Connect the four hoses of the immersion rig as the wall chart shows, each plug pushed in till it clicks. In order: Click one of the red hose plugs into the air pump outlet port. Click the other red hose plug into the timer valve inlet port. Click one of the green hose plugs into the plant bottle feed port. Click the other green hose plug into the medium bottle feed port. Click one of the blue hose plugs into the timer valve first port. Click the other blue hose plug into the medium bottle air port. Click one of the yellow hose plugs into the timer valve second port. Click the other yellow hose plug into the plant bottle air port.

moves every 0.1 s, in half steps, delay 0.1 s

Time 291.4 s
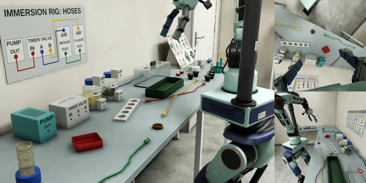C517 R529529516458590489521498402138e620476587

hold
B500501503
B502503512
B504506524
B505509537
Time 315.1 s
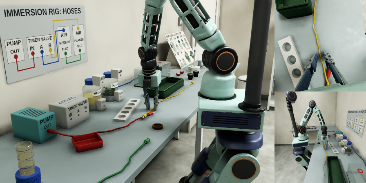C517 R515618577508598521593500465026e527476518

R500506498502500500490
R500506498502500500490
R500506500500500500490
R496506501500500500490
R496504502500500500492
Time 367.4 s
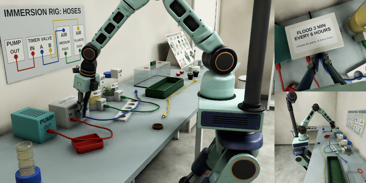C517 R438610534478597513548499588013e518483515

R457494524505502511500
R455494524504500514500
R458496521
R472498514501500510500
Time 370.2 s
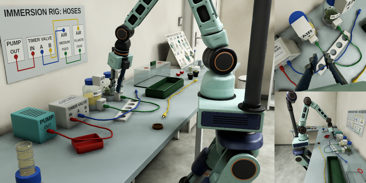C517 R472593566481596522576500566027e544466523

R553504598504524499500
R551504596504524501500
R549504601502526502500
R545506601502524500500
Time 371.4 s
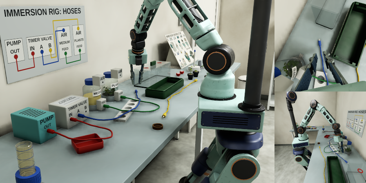C517 R495601633495594534599500516027e529480551

R496506535
R498502512
R500500502
hold
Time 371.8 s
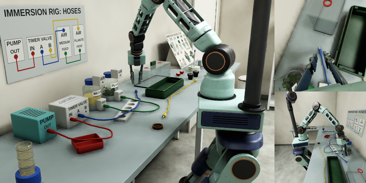C517 R495603645497593536600500508027e525485556

hold
R499516504500502500500
R497532510
R496546515
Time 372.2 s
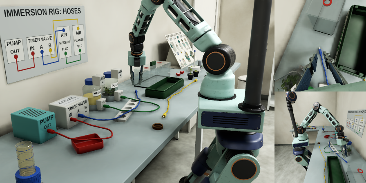C517 R495604645497593536600500507027e525486556

R496546515
R499540508
R499532504
R498526500
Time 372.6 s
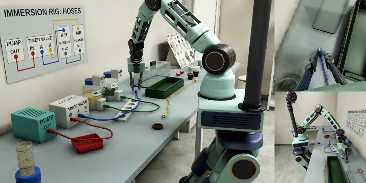C517 R494615648498593536600500507027e522492561

R500520500
R500512500
hold
hold
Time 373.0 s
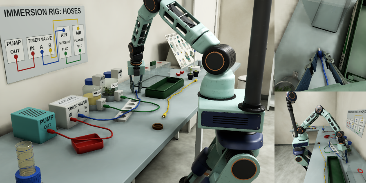C517 R494618648497593536600500507027e521494562

R500502500500500500490
R500502500500500500490
R500502500500500500490
R500502500500500500479
hold
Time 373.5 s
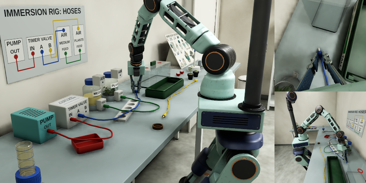C517 R494618648497593536600500507016e521494562

hold
hold
hold
R500488500
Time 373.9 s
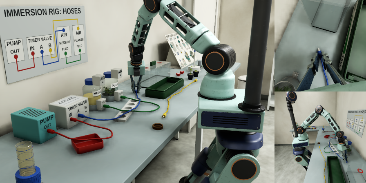C517 R494618648497593536600500507014e521494563

R500468498
R503444492500496500500
R505426477500490500500
R507416463500484498500
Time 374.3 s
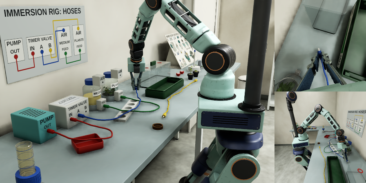C517 R494612647497593536600500508013e523490560

R508414451500478498500
R505420441498474498500
R497428430498470500500
R486438423500466500500
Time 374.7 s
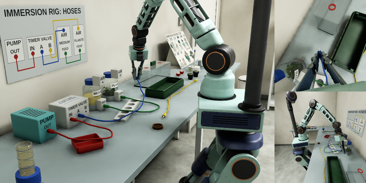C517 R496594637491593535597500524013e535476550

R480448420500464498500
R476456420498466498500
R471462419498466498500
R469468417498464500500
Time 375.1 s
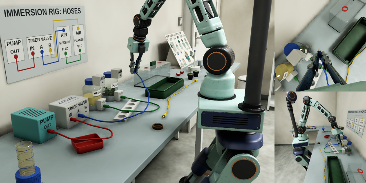C517 R492581620483593532588500548013e548467539

R467472414498464500500
R467476414500466500500
R464480408500466500500
R464490406498468500500
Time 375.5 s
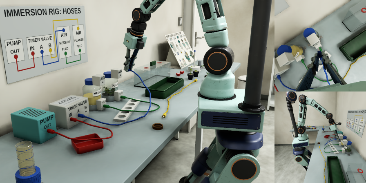C517 R486575604476593527574500567013e558463532

R466502406498470498500
R466518408498474500500
R466532410498480500500
R462538426500484500500
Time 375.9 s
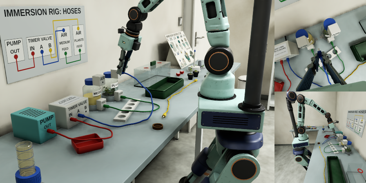C517 R478575581470593520555500584013e562462528

R458538453500488500500
R459532481
R466522502498498500500
R477512509
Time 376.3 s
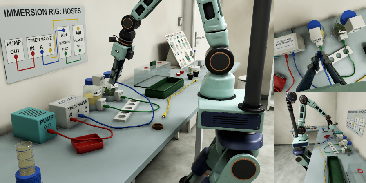C517 R469583570469593518547499588013e554463528

hold
hold
hold
R500500500
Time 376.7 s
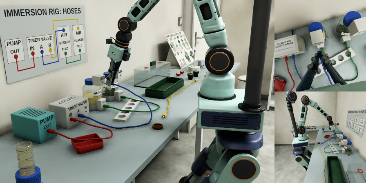C517 R466585571468593517547500588013e551464529

hold
R499500504
R496500513
R492500515
R492500513500502500500
